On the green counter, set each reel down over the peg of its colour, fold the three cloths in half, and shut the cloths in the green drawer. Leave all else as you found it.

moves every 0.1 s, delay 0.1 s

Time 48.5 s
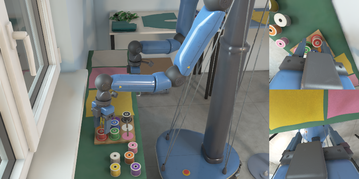C534 R497725594500600500494500600094e564675635 L459719493491599489426500567054e541668521

L514501463
L514502463
L513502463
L513501463
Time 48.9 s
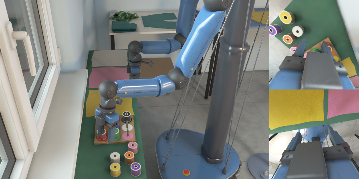C534 R497725594500600500494500600094e564675635 L465719477491599489426500567054e543668516

L514501463
L514502463
L513503464
L512506467
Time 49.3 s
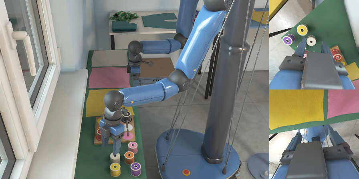C534 R497725594500600500494500600094e564675635 L471720460491599489426500567054e544666510

L508512477
L505519487
L503520493
L502517496
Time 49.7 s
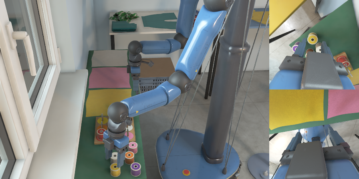C534 R497725594500600500494500600094e564675635 L475726449491599489426500567054e543665505

L501515498
L500513500
L500511500
L500509500
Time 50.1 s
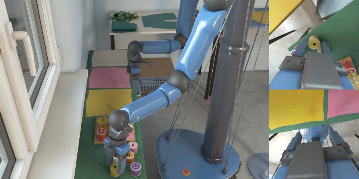C534 R497725594500600500494500600094e564675635 L476733448491599489426500567054e543664504

L500506500
L500503501
hold
hold
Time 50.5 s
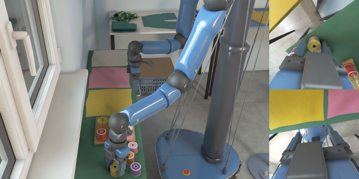C534 R497725594500600500494500600094e564675635 L475735448491599489426501567054e543664504

hold
L500500500500500500497
hold
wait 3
L500499500500500500497
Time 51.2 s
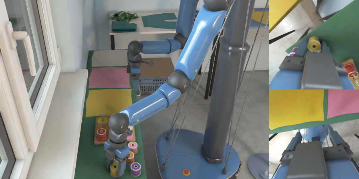C534 R497725594500600500494500600094e564675635 L475736448491599489426501567051e542664504

hold
L500500500500500500497
hold
L501500500500500500497
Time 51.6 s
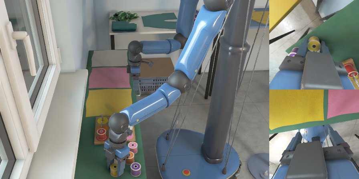C534 R497725594500600500494500600094e564675635 L475735448491599489426501567045e542664504

hold
L500500500500500500497
hold
L500500500500500500497
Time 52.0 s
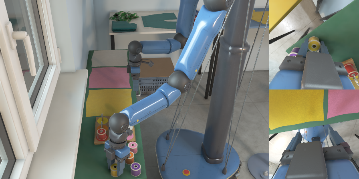C534 R497725594500600500494500600094e564675635 L476736448491599489426501567040e543664504

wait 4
L500494500
L500487500
L500479501
L499472503
